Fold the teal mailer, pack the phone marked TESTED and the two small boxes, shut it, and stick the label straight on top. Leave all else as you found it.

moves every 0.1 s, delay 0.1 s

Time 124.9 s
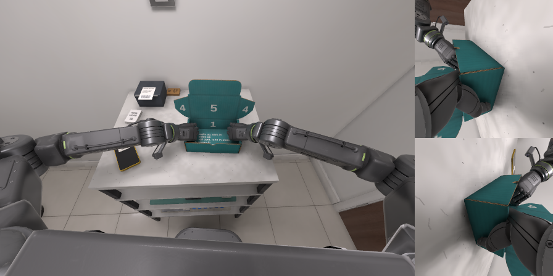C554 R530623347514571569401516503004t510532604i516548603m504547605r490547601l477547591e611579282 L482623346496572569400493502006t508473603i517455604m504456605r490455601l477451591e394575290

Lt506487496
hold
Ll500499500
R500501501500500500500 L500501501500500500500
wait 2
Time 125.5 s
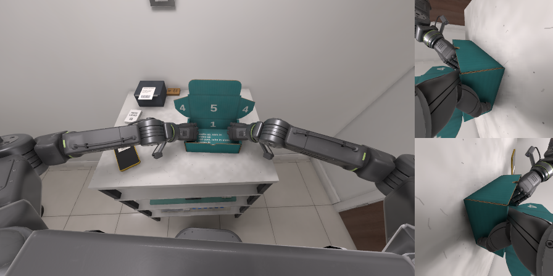C554 R530622347514572569401516503004t510532604i516548603m504548605r490547601l477547591e611579281 L482623346496573568400492502006t509473603i517454604m504455605r490455601l477450591e394574290

hold
Lt504487496l500499500
R500500499500500500500 L500500499500500500500
hold
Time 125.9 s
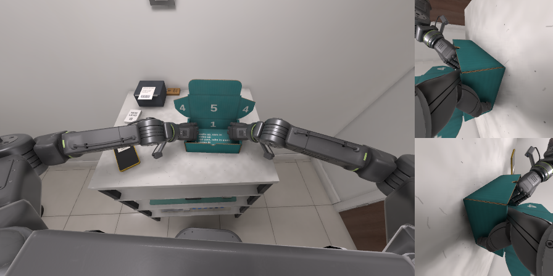C554 R530622346513571569401516503004t510532604i516549603m504548605r490547601l477547591e611579280 L482622345496573569400492502006t510473604i517454604m504455605r490455601l477449591e394574289

hold
L500500499t503487496
R500499499 L500499499l500499500
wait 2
Lm500504498
Rt505529485i501490496m500491496r500499500 Lt502489497
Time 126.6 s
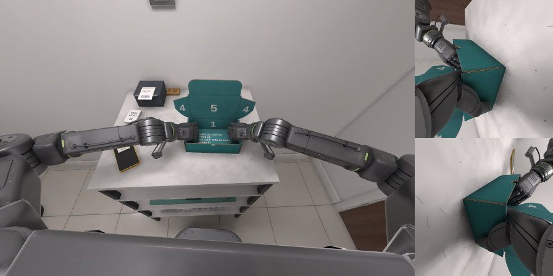C554 R530622346513571569401516503004t511532604i516549603m504548605r490547601l477547591e611578280 L482622345496573568400492502006t510473603i517454604m504455605r490455601l477448591e394574289

R500504499t502514495i501495499m500496499 L500504499501500500500t501495499i500501500m500502500
R500509499502500498500t500499500i499500500m501500500r500500499 L499510501503501499500t500501500i500499500m500499500
R500510499t500499500i499501500m500501500r500501500l500501500 L499512501r500499500l500499500
Rt500499500i499502500m500502500r500502500l500502500 L498511501503500500500t501501500i500498500m500498500r500497500l500498500
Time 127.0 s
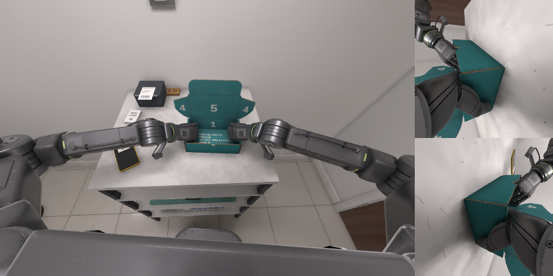C554 R530623346514570570401516503007t510530604i516550604m504549605r490547600l477547591e611579280 L482623346497572569400493503008t509475604i517454604m504455605r490455601l477448591e394575289

Rt501499500i500502500m500502500r500503500l500503500 Lt501501500i500497500m500497500r500496500l500497500
R500508500t501497500i500504500m500504500r500505500l500505500 Lt501503499i500495500m500495500r500495500l500495500
Rt502488500i500512501m500510500r500511501l498512501 Lt502509500i500489501m500486500r500490500l500490500
Rt502480499i501518502m500515500r500512501l499514501 Lt503516500i500483501m500485500r500486501l500487501
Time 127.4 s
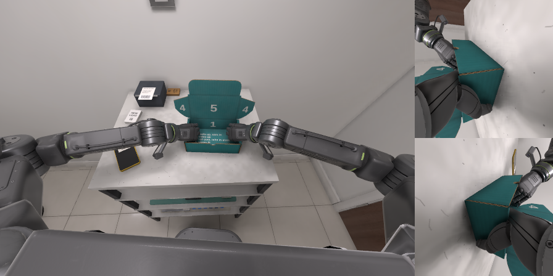C554 R530623346514572568401517503013t510527604i516553604m504552605r490552601l477552591e610579282 L482624346496573569400492502015t509478603i517450604m504450605r490450601l477443591e394575290

Rt503476499i502525502m499516500r500515501l500518501 Lt504522500i500476501m500481500r500482501l500485501
Rt502479498i502527501m499511500r500512501 Lt504526498i501469500m500481500r500480501l500483498
Rt501492500i503530500l502506499 Lt503528496i501464497m500480500r500483501l500484495
Rt499503501i503531498m500502500r500504500l501503499 Lt501522495i503464492m500481500r500482500l501490496
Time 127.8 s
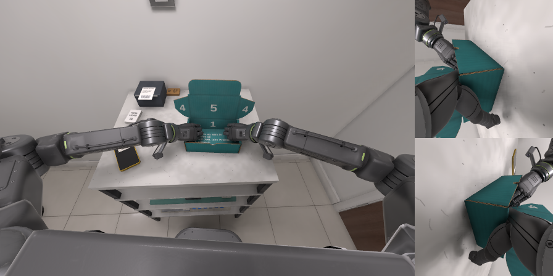C554 R530623347514571569401517503051t514501603i515561605m503569605r490569602l476571592e610579282 L482623346496572569400493502064t514504603i515428605m504427605r490428603l477423591e394575290

Rt499507501i504532496 Lt499505499i503475491m500487500r500485499l500492496
Ri507531495 L497508502503501500500t498497501i502491496
Rt500503500i509527494 L497508502t498495502i500507504
R500509500 Lt498496502i500512507
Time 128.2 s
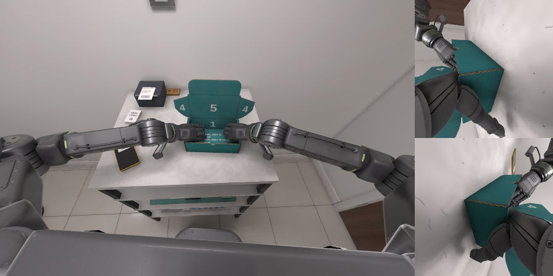C554 R530622347514570570401516504055t512507604i513579605m503571605r490571602l477573591e610579281 L482624346496573568400492502081t513514602i518397598m504411606r490411602l477413586e394575290

Ri511516494 Lt499496501i499511505
Ri511509496 Li500509504
Ri512504498 Li501507503
Ri512501500
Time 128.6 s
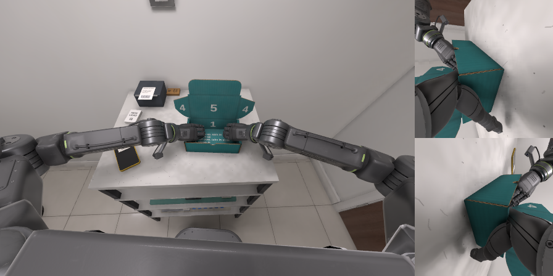C554 R530623347514570570401516504060t512508604i514590601m503571605r490571602l477573591e610579281 L483624346497573568400493503081t512510603i516409604m504411605r490410602l476412586e394575290

Ri512498501
Ri512496502 Li502505502
Ri512493503
Ri507488504 Lt501500500i503505502
Ri504486503
Ri503487503 Lt501499500
Li503505502
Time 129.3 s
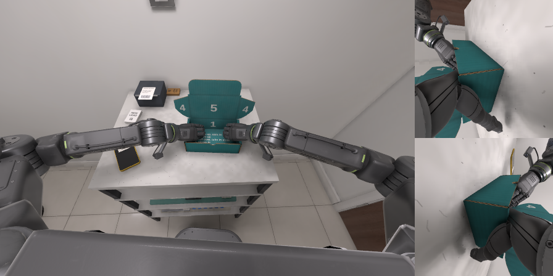C554 R530623347513570570401514504059t512508604i514588603m503571605r490571602l477573591e611580281 L483623346497573569400493503081t513509603i516410604m504411605r490410602l476412586e394575290

Ri504487503 Lt500499500
Lt500498500i504505502
hold
Ri505488502 Li504506502
hold
hold
Ri505488502
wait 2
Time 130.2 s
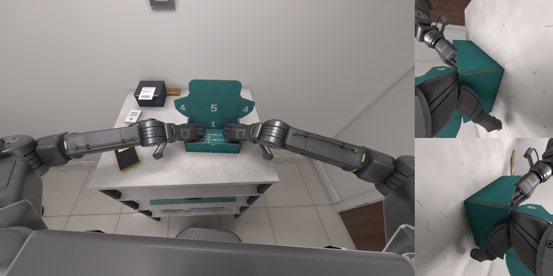C554 R530623346513571570401515503057t512508604i513585603m503570605r490571602l477573591e611579281 L483623346497572569400494503081t513507603i517410604m504411605r490410602l476412586e394575290

Ri505488502
Li504507502
hold
Rt500501500i505492502l500499500
Rt501510500i504488503m500497500r500497500l500497500
Rt501518498i504483503m500495499 Li505507503
Rt501519497i504482503m500495499
Rt501511498i504482502m501495499l500499500
Rt500501500i505485501r500495500l500495500
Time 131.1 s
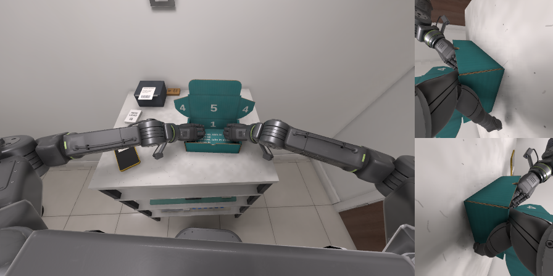C554 R530623346512571570401515503038t513523603i513581604m503565605r490568602l477570592e611579281 L483623346497572569400494502081t513507603i518410604m504411605r490410602l476412586e394575290

Rt499495501i505488500m500498500 Li504508502
Rt499494502i505490501r500495500l500495500
Rt500495501m500500501
Rt500496501i504493501m500501501
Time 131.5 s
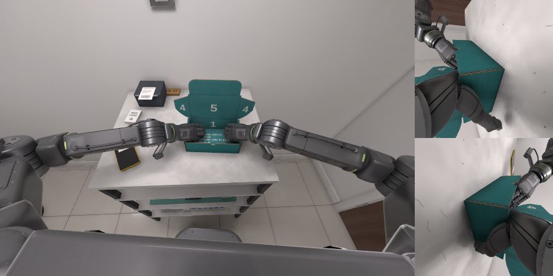C554 R530623347513571570401515503035t513522603i513577604m503562604r490564602l477565592e611579281 L483623346497572569400494502081t513507603i518410604m504411605r490410602l476412586e394575290

hold
Rt500497500
Ri505494501
R502504501t500498500 L496505502i504509503
R502497501 L496498502i504511503
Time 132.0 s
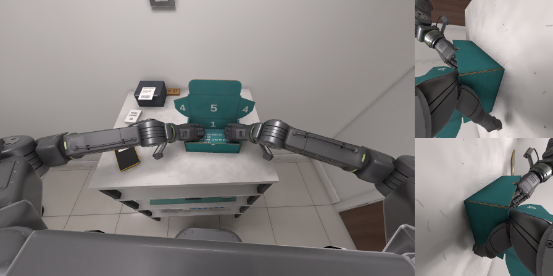C554 R530623347513571570401515503041t513517604i513577605m503563605r490562602l477564592e611579281 L483623346497572569400494503081t513507603i518410604m504411605r490410602l476412586e394575290

R502478501 L496478502i504512503
R502454500 L497453501t500502501
R502444498t500493500i501497500m500507500r500508500l500508500 L497443498501500500500t500504500i499500500
R505451496t500492500i500499500m500508500r500509500l500509500 L494451495499498499500i497492498
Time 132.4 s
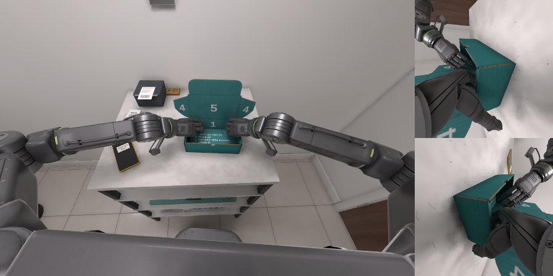C554 R530613346514570570401517503039t513516604i518571606m503563605r490563602l477564592e612576280 L482614346497571570400493502079t513508604i521422607m504411605r490410602l476412586e393572288

R517464495 L483468492494495498500i497490498
R532473494 L468481489489491496500i498493498
R549476491 L452490484483487494500
R561478487 L440494480479484492500
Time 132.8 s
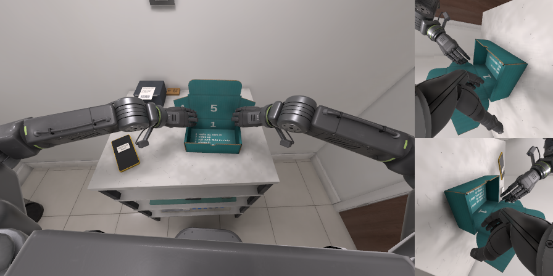C554 R537601344514570570402517503050t513508604i518570605m503571605r490571602l477572592e616568278 L475603343494577564400496496081t513510603i518412604m504411605r490410602l476412586e388564285

R552483489 L432497477476482491500
R531490493 L426499476475481491500
L424504476474480490500
L423511477473479490500
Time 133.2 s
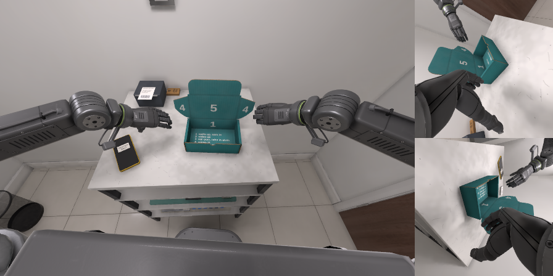C554 R553595342514570570401517503050t513508604i518570605m503571605r490571602l477572592e625561265 L451602335493592539403503475081t513510603i518411604m504411605r490410602l476412586e377557268

L427523478473479490500
L431533478473479490500
L449531483479484493500
L471519490488491496500
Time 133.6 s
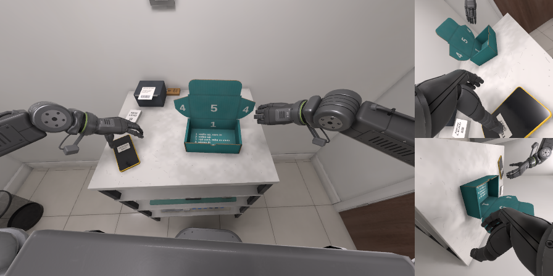C554 R553595342514570570402517503050t513508604i518570605m503571605r490571602l477572592e625561264 L428611326499600508413503452081t513510603i518411604m504411605r490410602l476412586e373552250

hold
hold
hold
hold
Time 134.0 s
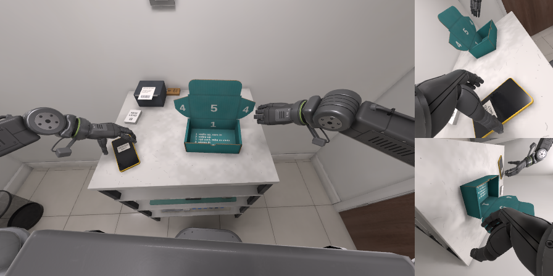C554 R553596342515570570402517503050t513508604i518570605m503571605r490571602l477572592e625561264 L423614324502600501415502447081t513510603i518411604m504411605r490410602l476412586e373552248

hold
hold
R501500499 L500499499
R502500498
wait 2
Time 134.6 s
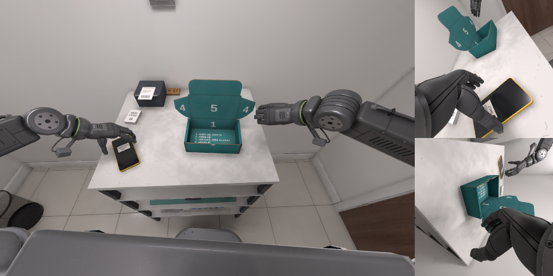C554 R553596342515570570402517503050t513508604i518570605m503571605r490571602l477572592e625561264 L423614324501600501415501447081t513510603i518411604m504411605r490410602l476412586e373552248

hold
hold
hold
hold
R500500499
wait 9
L499509500
L498519501
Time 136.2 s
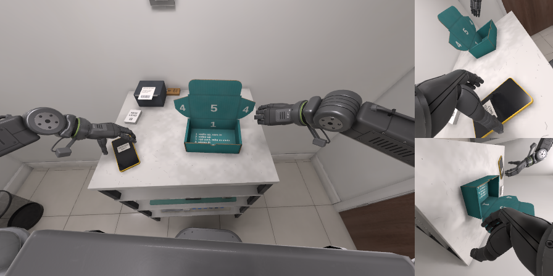C554 R553596342515570570402517503050t513508604i518570605m503571605r490571602l477572592e625561264 L423614324501600501415502447081t513510603i518411604m504411605r490410602l476412586e373552248

L498524502
L498523502
L499518501
L499513501
